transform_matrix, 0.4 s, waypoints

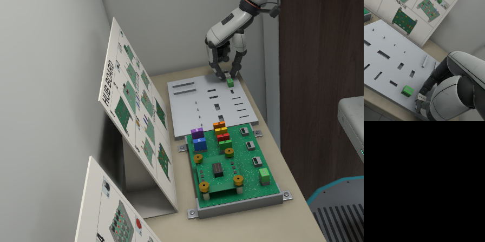R 496 -191 23, 3 1 -100, 99 11 4, 0, tips 21 50 176, 23 82 178, 9 62 97, -14 57 86, -30 57 78. Camera 528 809 561, 11 -82 -57, -99 -2 -17
matrix: -0.115 0.993 0.034 0.496 0.993 0.115 0.008 -0.191 0.004 0.035 -0.999 0.023; gripper: 0.000; thumb: 0.021 0.050 0.176; index: 0.023 0.082 0.178; middle: 0.009 0.062 0.097; ring: -0.014 0.057 0.086; little: -0.030 0.057 0.078

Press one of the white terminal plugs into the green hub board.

matrix: -0.115 0.993 0.035 0.496 0.993 0.115 0.008 -0.191 0.004 0.035 -0.999 0.039; thumb: 0.023 0.063 0.172; index: 0.025 0.070 0.173; middle: 0.009 0.062 0.091; ring: -0.014 0.058 0.081; little: -0.030 0.059 0.073
